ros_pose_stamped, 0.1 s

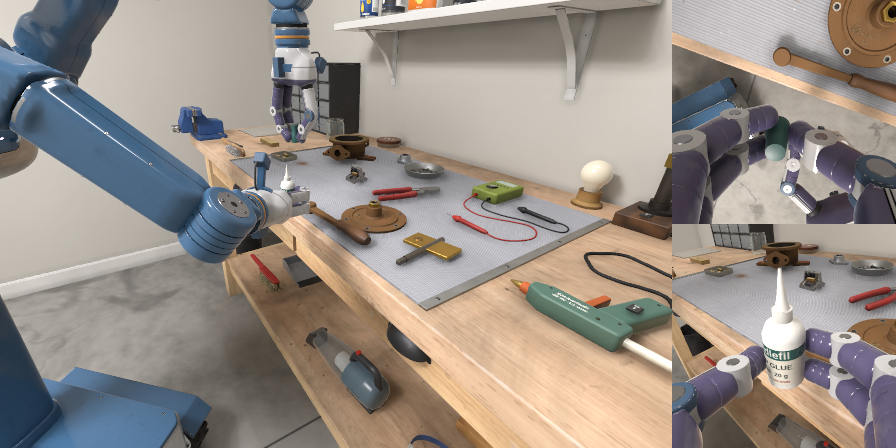R 655 157 78, 0 98 -20, 100 0 0, 21, tips 0 -19 145, 12 19 146, -12 20 146. L 655 231 179, -1 4 -100, 89 -46 -3, 6, tips 0 10 145, 12 -12 146, -12 -13 146. Camera 878 -405 305, -20 88 -43, 97 23 0
right_pose: {position: {x: 0.6554, y: 0.1571, z: 0.0784}, orientation: {x: -0.550, y: -0.546, z: -0.446, w: 0.448}}
right_gripper: {position: 0.0213}
right_thumb: {thumb_x: 0.0000, thumb_y: -0.0189, thumb_z: 0.1447}
right_index: {index_x: 0.0115, index_y: 0.0195, index_z: 0.1460}
right_middle: {middle_x: -0.0115, middle_y: 0.0196, middle_z: 0.1460}
left_pose: {position: {x: 0.6551, y: 0.2307, z: 0.1791}, orientation: {x: -0.856, y: -0.517, z: -0.006, w: 0.019}}
left_gripper: {position: 0.0058}
left_thumb: {thumb_x: 0.0000, thumb_y: 0.0103, thumb_z: 0.1453}
left_index: {index_x: 0.0115, index_y: -0.0120, index_z: 0.1458}
left_middle: {middle_x: -0.0115, middle_y: -0.0131, middle_z: 0.1462}

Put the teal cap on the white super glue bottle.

right_pose: {position: {x: 0.6553, y: 0.1569, z: 0.0785}, orientation: {x: -0.549, y: -0.546, z: -0.447, w: 0.448}}
right_gripper: {position: 0.0067}
right_thumb: {thumb_x: 0.0000, thumb_y: -0.0047, thumb_z: 0.1388}
right_index: {index_x: 0.0115, index_y: 0.0079, index_z: 0.1424}
right_middle: {middle_x: -0.0115, middle_y: 0.0085, middle_z: 0.1425}
left_pose: {position: {x: 0.6582, y: 0.1859, z: 0.1874}, orientation: {x: -0.856, y: -0.517, z: -0.004, w: 0.021}}
left_gripper: {position: 0.0000}
left_thumb: {thumb_x: 0.0000, thumb_y: 0.0005, thumb_z: 0.1413}
left_index: {index_x: 0.0115, index_y: -0.0054, index_z: 0.1431}
left_middle: {middle_x: -0.0115, middle_y: -0.0051, middle_z: 0.1433}
